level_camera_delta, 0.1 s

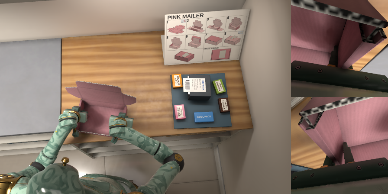R -103 1422 355, 6 89 46, -99 -1 14, 20. L -325 1437 392, 7 88 46, -99 0 15, 9. Base. Camera 2306, 1 95 31, 100 -1 0

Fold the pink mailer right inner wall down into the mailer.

R502496501500500499490 L497501501501500501491 B500500500
